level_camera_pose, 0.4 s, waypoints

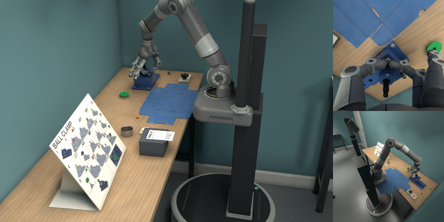R -112 854 2173, 0 100 0, -84 0 -54, 5, tips 0 -17 159, 30 106 171, 0 11 160, -30 105 171. Base. Camera 953, 0 45 89, 100 1 0
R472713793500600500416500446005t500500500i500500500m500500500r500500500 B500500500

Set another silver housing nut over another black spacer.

R472714793500600500416500446005t500499500m500501500
